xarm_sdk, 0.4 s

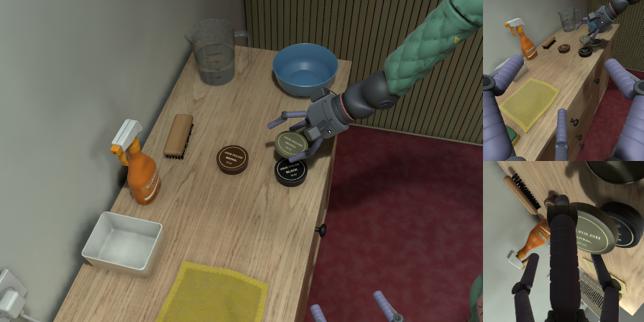R 555 -412 886, 78 5 -62, -62 -4 -79, 90. L 436 38 1033, 44 -89 -14, -84 -46 28, 102. Camera 497 331 1754, 13 -61 -78, -99 -14 -6
right.set_servo_cartesian([554.9, -411.5, 886.3, -128.2, -0.1, -86.2])
right.set_gripper_position(747)
left.set_servo_cartesian([436.0, 37.6, 1032.9, 115.9, -71.8, 1.4])
left.set_gripper_position(850)

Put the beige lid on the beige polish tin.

right.set_servo_cartesian([549.7, -429.9, 883.7, -127.1, 0.0, -87.6])
right.set_gripper_position(541)
left.set_servo_cartesian([436.1, 37.6, 1032.9, 115.8, -71.8, 1.5])
